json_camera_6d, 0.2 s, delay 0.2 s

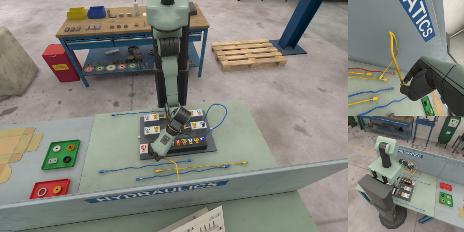R -80 214 862, -32 59 74, -51 56 -66, 0, tips 20 43 148, 22 69 150, 8 54 76, -14 52 67. Base. Camera 1033, -1 -62 -79
{"arm": {"position": [-0.080, 0.214, 0.862], "rotation": [0.803, 0.584, -0.122, -0.506, 0.558, -0.658], "gripper": 0.000, "thumb": [0.020, 0.043, 0.148], "index": [0.022, 0.069, 0.150], "middle": [0.008, 0.054, 0.076], "ring": [-0.014, 0.052, 0.067]}, "base": [0.000, 0.000, 0.000]}

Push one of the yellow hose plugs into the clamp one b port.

{"arm": {"position": [-0.064, 0.226, 0.887], "rotation": [0.827, 0.543, -0.145, -0.503, 0.602, -0.620], "gripper": 0.000, "thumb": [0.026, 0.072, 0.136], "index": [0.027, 0.041, 0.136], "middle": [0.008, 0.054, 0.076], "ring": [-0.014, 0.052, 0.067]}, "base": [0.000, 0.000, 0.000]}
